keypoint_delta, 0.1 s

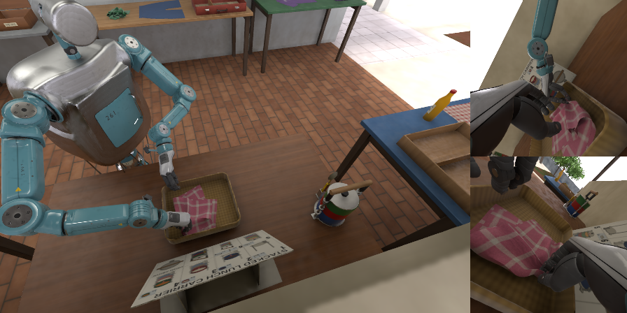R -197 838 299, 0 100 -1, 99 0 14, 0, tips 16 34 124, 22 48 125, 3 46 125. L -236 751 443, 32 89 -31, -16 38 91, 26, tips 15 -26 124, 21 -68 126, 4 -68 125. Base. Camera 1664, 1 79 62, 100 -1 0

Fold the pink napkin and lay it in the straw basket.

R500501500t503527489i496482491m502493495 L510501498495500495496505508t500496500i500506500m500505500
